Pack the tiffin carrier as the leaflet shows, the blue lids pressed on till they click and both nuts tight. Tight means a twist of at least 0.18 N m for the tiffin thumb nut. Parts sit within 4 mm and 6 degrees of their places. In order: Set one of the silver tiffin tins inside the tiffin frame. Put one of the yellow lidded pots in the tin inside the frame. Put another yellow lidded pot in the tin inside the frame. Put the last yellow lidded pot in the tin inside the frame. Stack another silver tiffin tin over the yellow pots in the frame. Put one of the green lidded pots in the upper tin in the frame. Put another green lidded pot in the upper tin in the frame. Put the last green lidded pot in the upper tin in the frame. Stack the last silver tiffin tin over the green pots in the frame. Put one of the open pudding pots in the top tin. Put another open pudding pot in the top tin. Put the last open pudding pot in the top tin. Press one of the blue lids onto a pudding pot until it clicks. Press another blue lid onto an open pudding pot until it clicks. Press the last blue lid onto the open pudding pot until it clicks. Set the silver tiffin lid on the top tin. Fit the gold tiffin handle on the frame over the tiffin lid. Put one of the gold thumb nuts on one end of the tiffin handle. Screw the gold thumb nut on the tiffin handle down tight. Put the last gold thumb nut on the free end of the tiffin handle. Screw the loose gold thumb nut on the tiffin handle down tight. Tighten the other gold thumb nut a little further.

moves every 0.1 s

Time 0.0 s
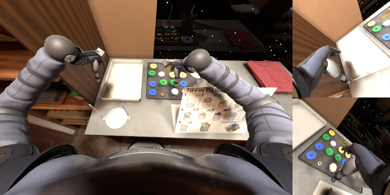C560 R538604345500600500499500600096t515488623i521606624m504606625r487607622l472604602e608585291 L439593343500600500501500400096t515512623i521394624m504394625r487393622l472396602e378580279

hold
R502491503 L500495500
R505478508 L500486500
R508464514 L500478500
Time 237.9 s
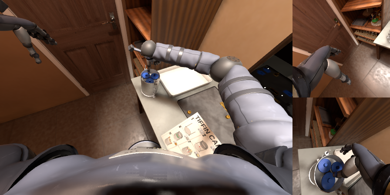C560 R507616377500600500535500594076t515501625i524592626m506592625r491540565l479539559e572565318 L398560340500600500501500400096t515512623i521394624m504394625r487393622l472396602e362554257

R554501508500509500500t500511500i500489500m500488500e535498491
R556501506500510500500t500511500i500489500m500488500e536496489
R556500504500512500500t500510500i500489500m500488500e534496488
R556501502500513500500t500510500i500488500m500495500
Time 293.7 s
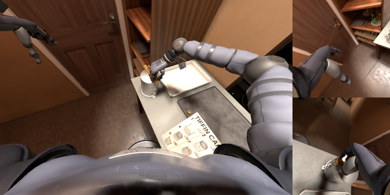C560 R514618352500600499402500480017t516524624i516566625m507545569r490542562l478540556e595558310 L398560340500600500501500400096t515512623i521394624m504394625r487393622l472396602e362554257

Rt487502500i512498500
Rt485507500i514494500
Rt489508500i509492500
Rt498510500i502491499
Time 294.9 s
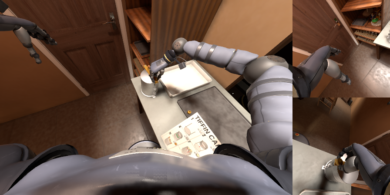C560 R514618352500600499402500480008t507530625i524560626m507545569r490542562l478540556e595558310 L398560340500600500501500400096t515512623i521394624m504394625r487393622l472396602e362554257

Rt511511496i494489495
Rt510512497i495488496
Rt508513496
Rt502499500i497501500
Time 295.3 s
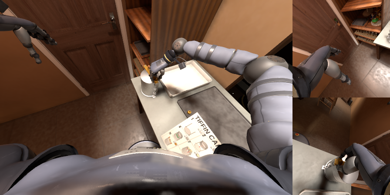C560 R514618352500600499402500480011t515528625i516563625m507545569r490542562l478540556e595558310 L398560340500600500501500400096t515512623i521394624m504394625r487393622l472396602e362554257

Rt501496500i499504500
Rt500495500i500504500
Rt496497500i505503500
Rt489500500i510499500
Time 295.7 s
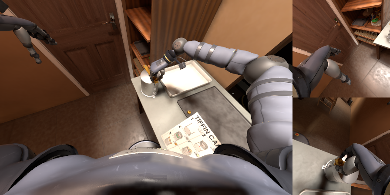C560 R514618352500600499402500480018t515523624i516567625m507545569r490542562l478540556e595558310 L398560340500600500501500400096t515512623i521394624m504394625r487393622l472396602e362554257

Rt485505500i514495500
Rt487507500i512493500
Rt495509499i505492499
Rt504511499i498490498
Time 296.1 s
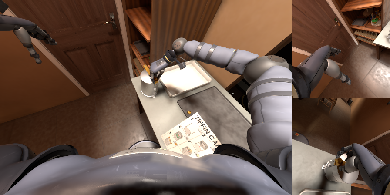C560 R514618352500600499402500480008t500529625i531560625m507545569r490542562l478540556e595558310 L398560340500600500501500400096t515512623i521394624m504394625r487393622l472396602e362554257

Rt509513498i493487496
Rt511508500
Ri494491497
Rt511507499i494491496
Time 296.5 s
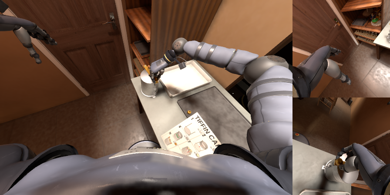C560 R514618352500600499402500480004t503532625i529558625m507545569r490542562l478540556e595558310 L397560340500600500501500400096t515512623i521394624m504394625r487393622l472396602e362554257

Rt511508498i493491496
Rt511509497i493491495
Rt511509497i493490496
Rt511511497i494489496
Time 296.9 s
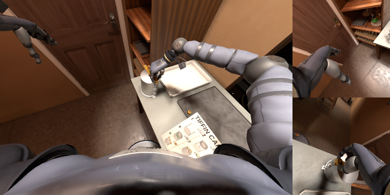C560 R514618352500600499402500480009t509529625i523561625m507545569r490542562l478540556e595558310 L398560340500600500501500400096t515512623i521394624m504394625r487393622l472396602e362554257

Rt510512496i495488496
Rt509513496
Rt503499499i497500499
Rt501497500i498503500
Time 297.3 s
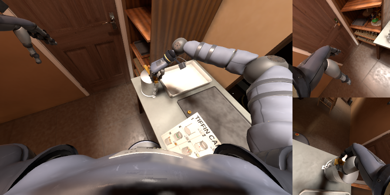C560 R514618352500600499402500480012t516527624i516563625m507545569r490542562l478540556e595558310 L398560340500600500501500400096t515512623i521394624m504394625r487393622l472396602e362554257

Rt500495500i499505500
Rt498497500i502503500
Rt492499500i508501500
Rt487503500i513497500
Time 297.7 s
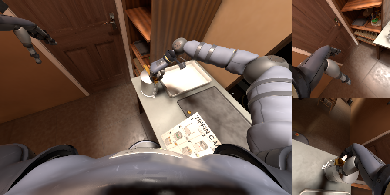C560 R514618352500600499402500480018t513523624i518567625m507545569r490542562l478540556e595558310 L397560340500600500501500400096t515512623i521394624m504394625r487393622l472396602e362554257

Rt485507500i513493500
Rt491508500i508492500
Rt500510499i501491498
Rt508512499i495488497
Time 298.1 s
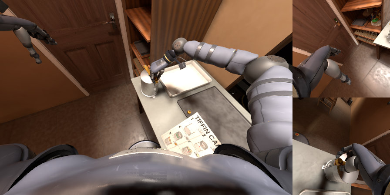C560 R514618352500600499402500480006t500531624i531559625m507545569r490542562l478540556e595558310 L398560340500600500501500400096t515512623i521394624m504394625r487393622l472396602e362554257

Rt510513498i493487496
Rt510507499i493490497
Rt510507499
Rt511507499i493491496
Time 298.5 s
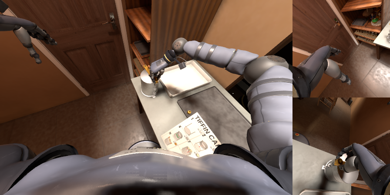C560 R514618352500600499402500480004t503532624i528558626m507545569r490542562l478540556e595558310 L398560340500600500501500400096t515512623i521394624m504394625r487393622l472396602e362554257

Rt512508498i494491496
Rt512509497i493491495
Rt513510496i494490495
Ri494489495
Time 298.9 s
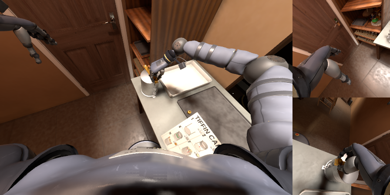C560 R514618352500600499402500480010t510529624i521562625m507545569r490542562l478540556e595558310 L398560340500600500501500400096t515512623i521394624m504394625r487393622l472396602e362554257

Rt509513496i496488496
hold
Rt501498500i498501500
Rt500495500i499504500
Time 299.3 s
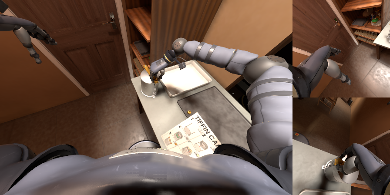C560 R514618352500600499402500480012t516528624i515563625m507545569r490542562l478540556e595558310 L398560340500600500501500400096t515512623i521394624m504394625r487393622l472396602e362554257

Rt499495500i501504500
Rt495497500i506502500
Rt489502500i512499500
Rt485506500i514495500
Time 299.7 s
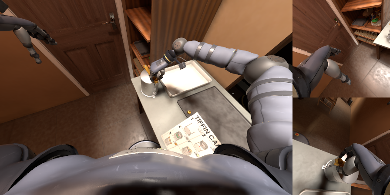C560 R514618352500600499402500480018t511523624i521566625m507545569r490542562l478540556e595558310 L398560340500600500501500400096t515512623i521394624m504394625r487393622l472396602e362554257

Rt488508500i510493500
Rt496509500i503492499
Rt505511499i496489497
Rt509513498i493487496
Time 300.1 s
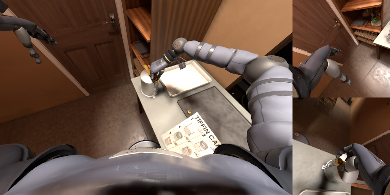C560 R514618352500600499402500480004t501533624i530558625m507545569r490542562l478540556e595558310 L398560340500600500501500400096t515512623i521394624m504394625r487393622l472396602e362554257

Rt511508499i494490497
hold
Rt511507499i494491496
Rt511508498
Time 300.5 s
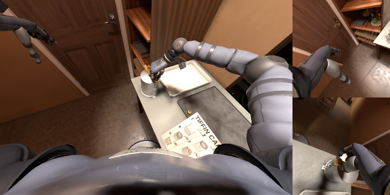C560 R514618352500600499402500480004t504533624i528559625m507545569r490542562l478540556e595558310 L398560340500600500501500400096t515512623i521394624m504394625r487393622l472396602e362554257

Rt512508498i493490496
Rt512509497i493490496
Rt512510497
Rt511512496i496488496
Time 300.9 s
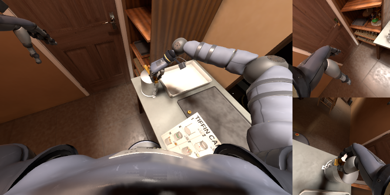C560 R514618352500600499402500480011t511528625i520562625m507545569r490542562l478540556e595558310 L398560340500600500501500400096t515512623i521394624m504394625r487393622l472396602e362554257

Ri498488496
Rt503499500i497501500
Rt501496500i498503500
Rt501495500i499505500
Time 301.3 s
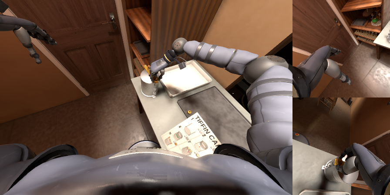C560 R514618352500600499402500480014t515526625i516564626m507545569r490542562l478540556e595558310 L398560340500600500501500400096t515512623i521394624m504394625r487393622l472396602e362554257

Rt497497499i503503499
R500500500t491500500i509500500
Rt486504500i514496500
Rt486507500i513493500
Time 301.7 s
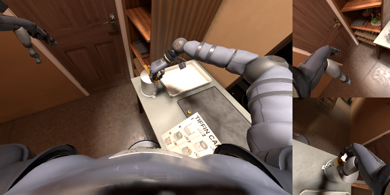C560 R514618352500600499402500480016t507524624i524566626m507545569r490542562l478540556e595558310 L398560340500600500501500400096t515512623i521394624m504394625r487393622l472396602e362554257

Rt493508500i507492499
Rt502511499i499490498
Rt508513499i493488497
Rt510512498i493488496
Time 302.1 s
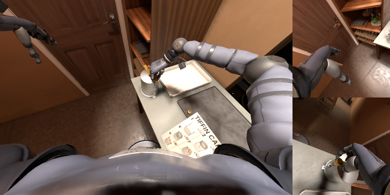C560 R514618352500600499402500480003t502533624i530557625m507545569r490542562l478540556e595558310 L398560340500600500501500400096t515512623i521394624m504394625r487393622l472396602e362554257

Rt510507499i494491497
Rt510507499i494491497
Rt511508498i494491496
Rt511508498i493491496
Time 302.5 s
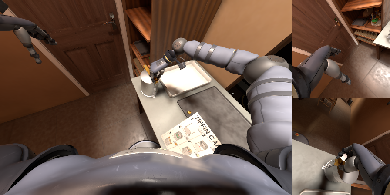C560 R513618352500600499402500480006t504531624i526559625m507545569r490542562l478540556e595558310 L398560340500600500501500400096t515512623i521394624m504394625r487393622l472396602e362554257

Rt512509497
Rt512510497i493490496
Rt512512497
Rt510513496i496488495
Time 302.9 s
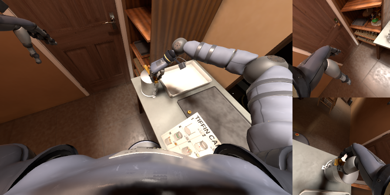C560 R513618352500600499402500480011t513527625i519562626m507545569r490542562l478540556e595558310 L398560340500600500501500400096t515512623i521394624m504394625r487393622l472396602e362554257

Rt507514496i498488496
Rt502498499i498502499
Rt500495500i499505500
Rt498495500i502504500
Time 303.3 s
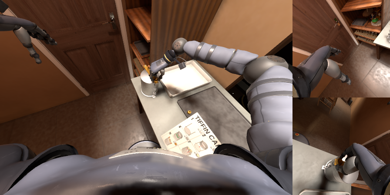C560 R514618352500600499402500480013t517526624i515564625m507545569r490542562l478540556e595558310 L398560340500600500501500400096t515512623i521394624m504394625r487393622l472396602e362554257

Rt493498500i507502500
Rt487503500i512498500
Rt485507500i514494500
Rt489508500i509493500
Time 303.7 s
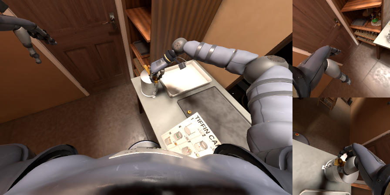C560 R514618352500600499402500480014t504526625i527565625m507545569r490542562l478540556e595558310 L398560340500600500501500400096t515512623i521394624m504394625r487393622l472396602e362554257

Rt498509500i502491499
Rt506512499i495488498
Rt510513498i493487496
Rt511508499i494490497
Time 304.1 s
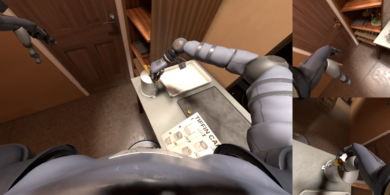C560 R514618352500600499402500480003t502534624i529557625m507545569r490542562l478540556e595558310 L398560340500600500501500400096t515512623i521394624m504394625r487393622l472396602e362554257

Rt511507499i494491496
Rt511507499i494491496
Rt512508498i494491496
Rt512509497i493490495
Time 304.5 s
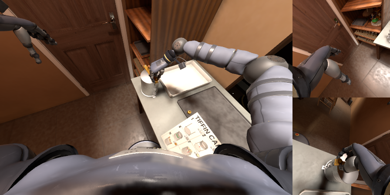C560 R513618352500600499402500480006t505531625i526560626m507545569r490542562l478540556e595558310 L398560340500600500501500400096t515512623i521394624m504394625r487393622l472396602e362554257

Rt512510497
Rt512511496i494489495
Rt510512496i496488496
Ri497488496
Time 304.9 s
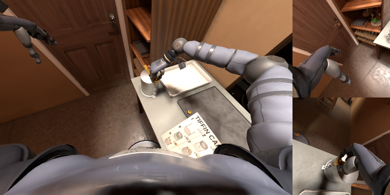C560 R514619352500600499402500480011t513528624i518562625m507545569r490542562l478540556e595558310 L398560340500600500501500400096t515512623i521394624m504394625r487393622l472396602e362554257

Rt502499500i497501500
Rt501496500i499504500
Rt500495500i500504500
Rt496497500i504503500
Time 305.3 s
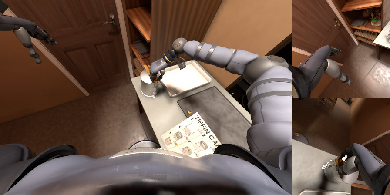C560 R514618352500600499402500480016t516525624i515566625m507545569r490542562l478540556e595558310 L398560340500600500501500400096t515512623i521394624m504394625r487393622l472396602e362554257

R500500500t490501500i510500500
Rt485505500i514495500
Rt487507500i513493500
Rt494508499i505492499
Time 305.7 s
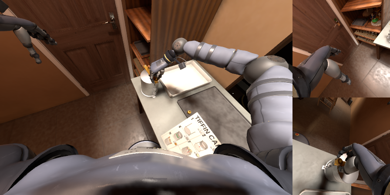C560 R514618352500600499402500480014t504526625i527564625m507545569r490542562l478540556e595558310 L398560340500600500501500400096t515512623i521394624m504394625r487393622l472396602e362554257

Rt504511499i498490498
Rt510513499i493487497
Rt511508500
Ri494491497
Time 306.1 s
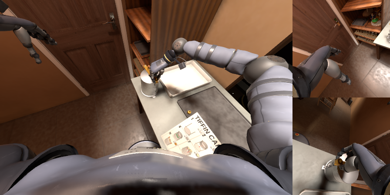C560 R513618352500600499402500480003t503533624i529557625m507545569r490542562l478540556e595558310 L398560340500600500501500400096t515512623i521394624m504394625r487393622l472396602e362554257

Rt511508499i494491496
Rt511508498i493491496
Rt512509497i493491495
Rt512510497i493490496
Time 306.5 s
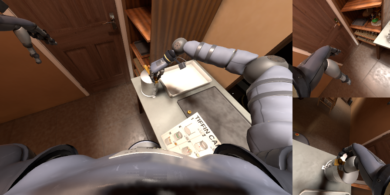C560 R513618352500600499402500480007t505531625i526559626m507545569r490542562l478540556e595558310 L398560340500600500501500400096t515512623i521394624m504394625r487393622l472396602e362554257

Rt512511496i494489495
Rt511512497i495489496
Rt509513496
Rt503500500i497500500
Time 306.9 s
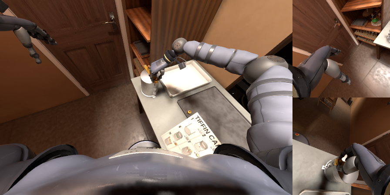C560 R513618352500600499402500480011t515528625i517562625m507545569r490542562l478540556e595558310 L398560340500600500501500400096t515512623i521394624m504394625r487393622l472396602e362554257

Rt501497500i498503500
Rt501495500i499505500
Rt498497499i502503499
Rt492499500i508501500
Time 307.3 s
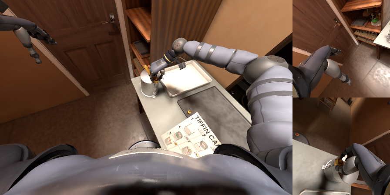C560 R514618352500600499402500480018t516523625i516567625m507545569r490542562l478540556e595558310 L398560340500600500501500400096t515512623i521394624m504394625r487393622l472396602e362554257

Rt487504500i513497500
Rt486507500i514494500
Rt491508499i508492499
Rt500510499i501491498
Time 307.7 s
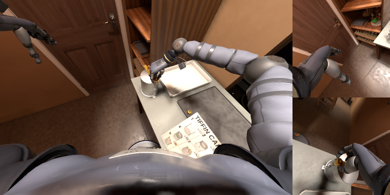C560 R514618352500600499402500480012t502528625i530563625m507545569r490542562l478540556e595558310 L398560340500600500501500400096t515512623i521394624m504394625r487393622l472396602e362554257

Rt507512499i494488497
Rt510512499i493488497
Rt511508500i494490498
Ri494491497
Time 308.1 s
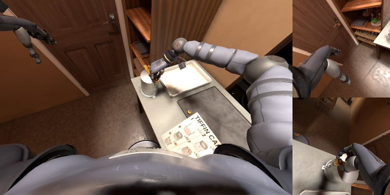C560 R513618352500600499402500480004t503533625i528558625m507545569r490542562l478540556e595558310 L398560340500600500501500400096t515512623i521394624m504394625r487393622l472396602e362554257

Rt511508498i494491496
Rt511508497i493491495
Rt512509497
Rt512510497i494490496
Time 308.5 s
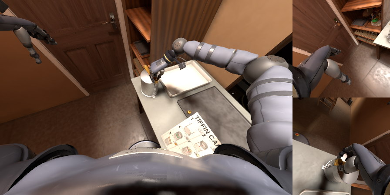C560 R513618352500600499402500480009t507529624i523561625m507545569r490542562l478540556e595558310 L398560340500600500501500400096t515512623i521394624m504394625r487393622l472396602e362554257

Rt512512497i495489496
Ri496488496
Rt509513496i498488496
Rt502499499i497502500
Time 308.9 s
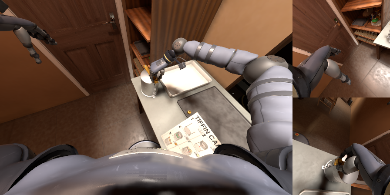C560 R513618352500600499402500480011t515527625i517562625m507545569r490542562l478540556e595558310 L398560340500600500501500400096t515512623i521394624m504394625r487393622l472396602e362554257

Rt501496499i498505499
Rt499496500i500505500
Rt495498500i505502500
Rt489501500i511498500
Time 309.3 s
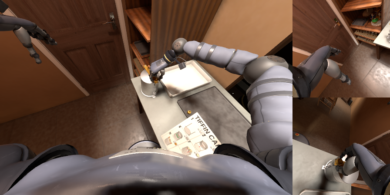C560 R514618352500600499402500480017t515524624i516567625m507545569r490542562l478540556e595558310 L397560340500600500501500400096t515512623i521394624m504394625r487393622l472396602e362554257

R500500500t485506500i514494500
Rt488508500i511493500
Rt496509500i504492499
Rt505511499i497489498
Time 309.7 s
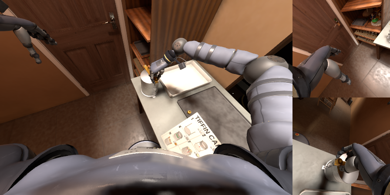C560 R514619352500600499402500480007t500531624i531560625m507545569r490542562l478540556e595558310 L398560340500600500501500400096t515512623i521394624m504394625r487393622l472396602e362554257

Rt510513498i493487496
Rt511508499i494490497
Ri494491497
Rt511507499i494491497
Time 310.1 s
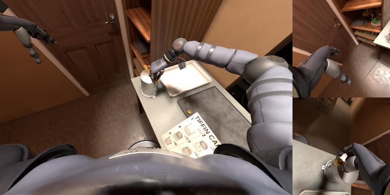C560 R514618352500600499402500480004t504533624i528558625m507545569r490542562l478540556e595558310 L398560340500600500501500400096t515512623i521394624m504394625r487393622l472396602e362554257

Rt511508498i493491496
Rt512508497i493491495
Rt512510497i493490495
Rt512511497i494490496
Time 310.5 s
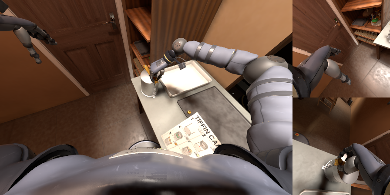C560 R513619352500600499402500480009t508529624i522561625m507545569r490542562l478540556e595558310 L398560340500600500501500400096t515512623i521394624m504394625r487393622l472396602e362554257

Rt511512496i495489496
hold
Rt503500500i497501500
Rt501497500i499504500
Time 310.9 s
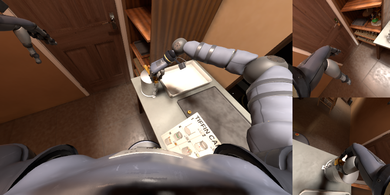C560 R513619352500600499402500480013t515526624i515564625m507545569r490542562l478540556e595558310 L398560340500600500501500400096t515512623i521394624m504394625r487393622l472396602e362554257

Rt500496500i500505500
Rt497497500i503503500
Rt491500500i509500500
Rt486504500i513496500
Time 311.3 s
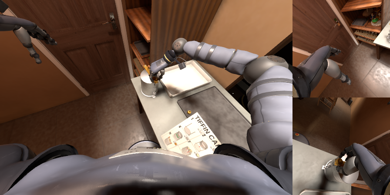C560 R514619352500600499402500480018t512523625i519567625m507545569r490542562l478540556e595558310 L398560340500600500501500400096t515512623i521394624m504394625r487393622l472396602e362554257

Rt486507500i513493500
Rt493508499i507492499
Rt502510499i500490498
Rt509513499i494488497
